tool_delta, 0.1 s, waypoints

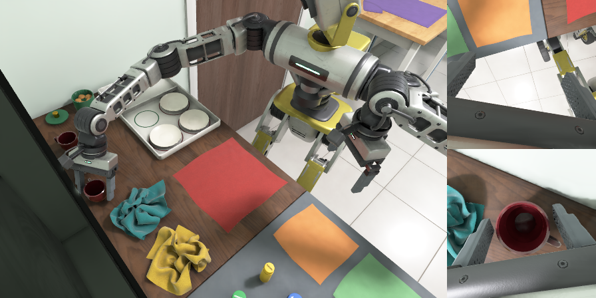R -316 714 436, -9 91 -40, -97 0 23, 76. L 306 528 408, 0 100 0, -21 0 98, 110. Base. Camera 750, 4 76 65, 100 -5 0

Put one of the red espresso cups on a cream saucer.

R500500500500500500496 L500500500500501500500 B500500500
